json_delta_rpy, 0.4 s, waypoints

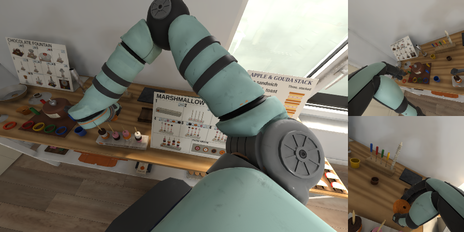R 507 -57 193, 27 18 -95, 55 -83 0, 26, tips 13 19 104, 18 58 105, 3 58 105. L 414 147 519, 0 0 -100, -100 0 0, 81, tips 13 10 103, 18 -89 104, 3 -90 105. Base. Head -39 47. Camera 108 -49 607, 46 -43 -78, -62 -78 7

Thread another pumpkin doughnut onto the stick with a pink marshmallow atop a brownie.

{"right": {"position": {"x": 0.0, "y": 7.8, "z": -0.8}, "grip": 0.15, "thumb": {"thumb_x": 0.0, "thumb_y": 10.0, "thumb_z": -2.0}, "index": {"index_x": -0.2, "index_y": -5.4, "index_z": -1.3}, "middle": {"middle_x": 0.0, "middle_y": -4.0, "middle_z": -2.0}}, "left": {"position": {"x": 0.2, "y": 0.1, "z": -0.1}}}
